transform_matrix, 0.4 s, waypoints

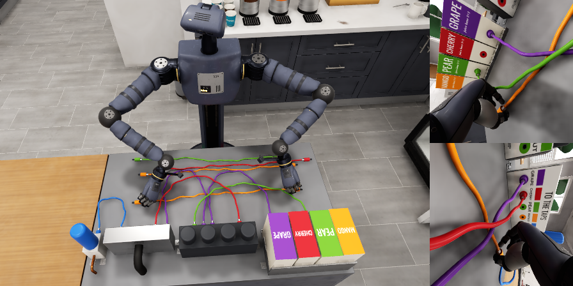R 568 -339 875, 4 -71 -71, 100 5 0, 6, tips 15 31 125, 15 62 125, 7 43 74, -10 40 66, -21 39 60. L 545 358 876, 4 45 -89, -100 8 0, 6, tips 15 -32 124, 15 -62 125, 7 -43 74, -10 -40 66, -21 -39 59. Base. Camera 1167 -15 2052, -62 2 -79, 5 100 -2
right matrix: -0.042 0.999 0.035 0.568 0.704 0.054 -0.708 -0.339 -0.709 -0.005 -0.705 0.875; gripper: 0.006; thumb: 0.015 0.031 0.125; index: 0.015 0.062 0.125; middle: 0.007 0.043 0.074; ring: -0.010 0.040 0.066; little: -0.021 0.039 0.060
left matrix: -0.072 -0.997 0.037 0.545 -0.889 0.081 0.451 0.358 -0.452 0.000 -0.892 0.876; gripper: 0.006; thumb: 0.015 -0.032 0.124; index: 0.015 -0.062 0.125; middle: 0.007 -0.043 0.074; ring: -0.010 -0.040 0.066; little: -0.021 -0.039 0.059
base: 0.000 0.000 0.000

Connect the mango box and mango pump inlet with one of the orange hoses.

right matrix: -0.042 0.998 0.036 0.568 0.705 0.055 -0.707 -0.339 -0.708 -0.005 -0.706 0.876; gripper: 0.005; thumb: 0.015 0.034 0.125; index: 0.015 0.060 0.126; middle: 0.006 0.043 0.074
left matrix: -0.073 -0.997 0.038 0.545 -0.888 0.082 0.452 0.358 -0.454 -0.001 -0.891 0.876; gripper: 0.005; thumb: 0.015 -0.034 0.124; index: 0.015 -0.060 0.125; ring: -0.010 -0.041 0.065; little: -0.022 -0.039 0.059
